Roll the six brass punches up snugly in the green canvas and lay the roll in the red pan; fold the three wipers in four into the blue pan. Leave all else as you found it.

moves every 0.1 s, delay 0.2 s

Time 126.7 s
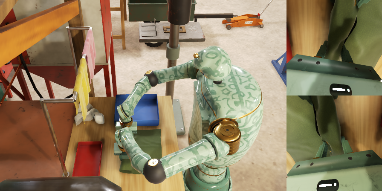C541 R477802503500599486400500500042e512747575 L477803477500599514600500500041e511727408

hold
hold
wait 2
R500500500500501501510 L501499500501501500510
hold
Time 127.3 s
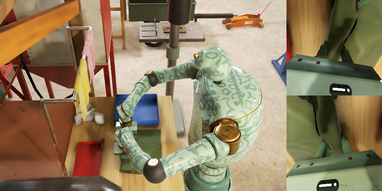C541 R477802503500599486400500500042e512747575 L477803477500599513600500500041e510727408

R501500500500500500507 L501499500500500500504
L501500500
hold
R501499500
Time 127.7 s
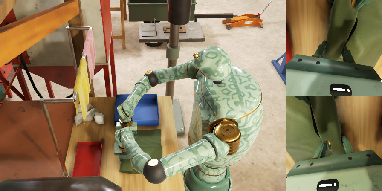C541 R477802503500599486400500500049e512747575 L478803477500599514600500500047e511727408

L501499500
hold
hold
hold
hold
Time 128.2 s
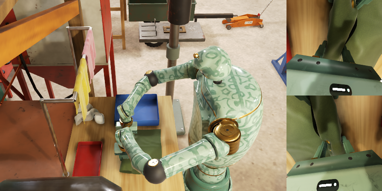C541 R477802503500599486400500500049e512747575 L478802477500599514600500500047e511727408

hold
hold
hold
hold
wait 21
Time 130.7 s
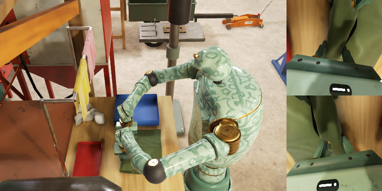C541 R477802503500599486400500500049e512747575 L478802477500599514600500500047e511727408

hold
hold
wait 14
R501500500500500500505 L501500500500500500505
hold
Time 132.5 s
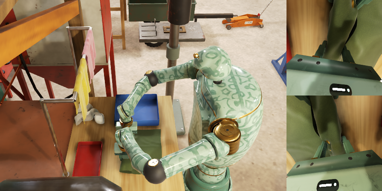C541 R477802503500599486400500500049e512747575 L478802477500599514600500500047e511727408

L501499500
hold
L500499500
hold
